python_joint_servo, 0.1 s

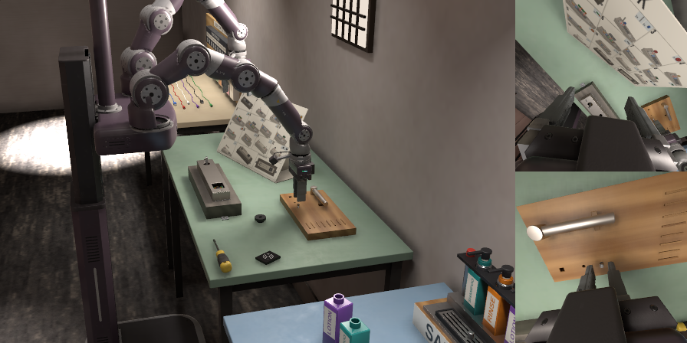R joints -1 57 44 43 0 36 1, 535 -179 67, 1 0 -100, 0 -100 0, 26. L joints 15 28 3 109 0 41 32, 434 288 314, -1 -1 -100, 73 -68 0, 94. Torso joints 861. Base. Camera -86 -2019 938, 23 90 -38, 97 -25 0
right.servo_j([-0.020, 0.988, 0.766, 0.751, -0.001, 0.627, 0.017])
right.gripper.move(0.026)
left.servo_j([0.264, 0.481, 0.060, 1.900, 0.008, 0.708, 0.553])
left.gripper.move(0.094)
torso.move(0.861)
base.move(0.000, 0.000, 0.000)

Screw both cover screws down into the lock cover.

right.servo_j([-0.020, 1.037, 0.764, 0.731, -0.001, 0.601, 0.017])
